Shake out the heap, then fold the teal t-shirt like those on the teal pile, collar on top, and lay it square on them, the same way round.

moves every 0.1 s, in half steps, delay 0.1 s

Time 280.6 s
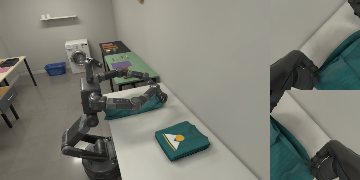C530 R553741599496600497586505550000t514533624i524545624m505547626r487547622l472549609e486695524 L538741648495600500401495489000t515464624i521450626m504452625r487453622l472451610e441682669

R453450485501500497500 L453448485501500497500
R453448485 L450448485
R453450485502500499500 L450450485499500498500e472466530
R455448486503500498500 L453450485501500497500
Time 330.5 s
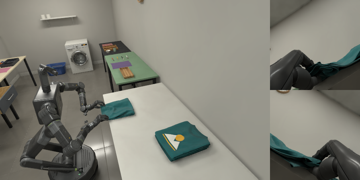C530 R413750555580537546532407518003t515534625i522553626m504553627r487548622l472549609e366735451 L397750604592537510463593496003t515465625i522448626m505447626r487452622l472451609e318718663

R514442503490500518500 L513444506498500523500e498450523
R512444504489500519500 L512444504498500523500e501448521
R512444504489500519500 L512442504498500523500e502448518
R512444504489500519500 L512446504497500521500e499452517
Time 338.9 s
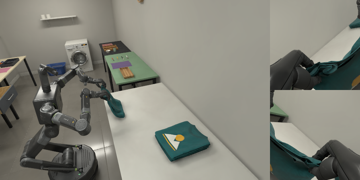C530 R423696558539589523577455545003t515534625i522552626m504553627r487548622l472549609e394695462 L406696608545589505411545490003t515466625i522448626m505448626r487452622l472451609e319667670

R499446498493500512500 L500446500500500514500
R499448498493500512500 L499448498500500514500e501458487
R499448498493500512500 L499448498499500513500
R496448498493500512500 L493448497499500513500
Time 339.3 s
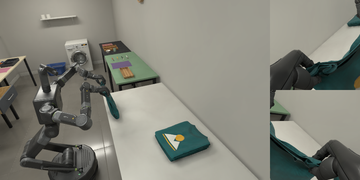C530 R423687557531593518581464547003t515534625i522552626m504553627r487548622l472549609e397686466 L406686608536593504407536490003t515466625i522448626m505448626r487452622l472451609e320660668

R491446497494500509500 L491448497498500511500
R485448495495500508500 L485450495499500510500
R482452495495500508500 L482452495499500510500
R480454494495500508500 L478452492499500510500
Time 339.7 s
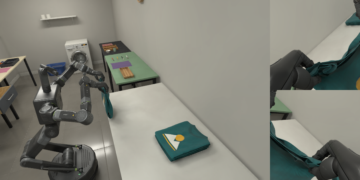C530 R421677557525596515583471548003t515534625i522552626m504553627r487548622l472549609e398679470 L404677607528596503405529490003t515466625i522448626m505448626r487452622l472451609e320654666

R477456494494500509500 L478454492498500508500
R475456490495500508500e497460507 L476456492500500507500
R472456490496500505500e493452500 L473458491500500507500
R469458489498500504500e488446489 L469458489502500506500
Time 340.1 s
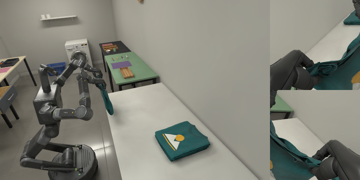C530 R416668555520597511584477549003t515534625i522552626m504553627r487548622l472549609e398672473 L400668606523597502403523489003t515466625i522448626m505448626r487452621l472451609e319649664

R466462488496500505500e487448487 L466462488500500504500
R465464487496500505500e484448486 L465464487499500506500e492484495
R465466487496500505500e483450485 L466468488499500506500e490480492
R472476490e485462488 L470476491
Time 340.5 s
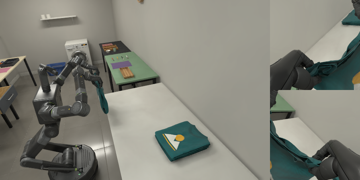C530 R410661553517598509585481549003t515534625i522552626m504553627r487548622l472549609e396661471 L393661604519598502402519489003t515466625i522448626m505448626r487452621l472451609e318644663

R478480492499500503500e487470491 L476478492499500503500
R485490495
R493496497 L494496499501500502500
hold
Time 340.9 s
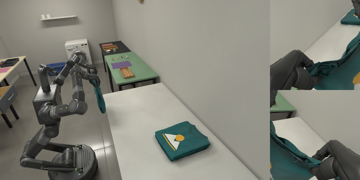C530 R406659552515598509585482549003t515534625i522552626m504553627r487548622l472549609e393655469 L389658602517598502402518489003t515466625i522448626m505448626r487452621l472451609e316642662

hold
hold
hold
hold
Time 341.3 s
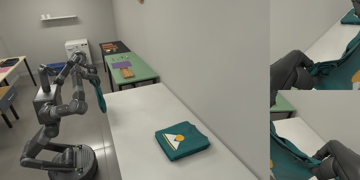C530 R406658552515598509585482549003t515534625i522552626m504553627r487548622l472549609e393655469 L389658603517598502402518489003t515466625i522448626m505448626r487452621l472451609e316642662

hold
hold
hold
hold
